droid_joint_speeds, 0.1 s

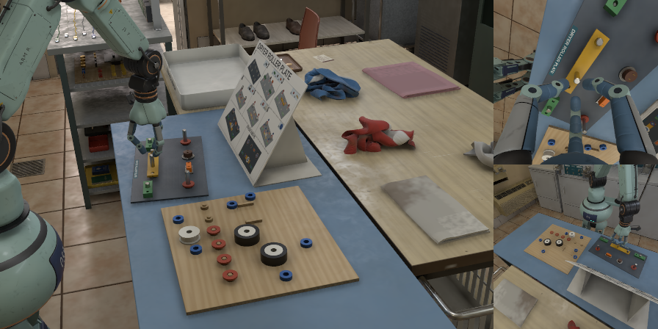R joints -41 34 107 2 35 45, 357 334 938, -3 6 -100, 99 -10 -3, 26, tips 0 -20 147, 18 10 146, -20 11 147. Torso joints 322. Base. Camera 260 -1212 1685, 20 86 -47, 97 -25 -4

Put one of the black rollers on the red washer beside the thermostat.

[0.39, -0.19, 0.16, -0.01, 0.07, -0.37, 0.53, 0.000, -0.045, 0.005, 0.043, 0.025, 0.000, -0.037, 0.025, 0.004, 0.000, 0.000, 0.000, 0.00]
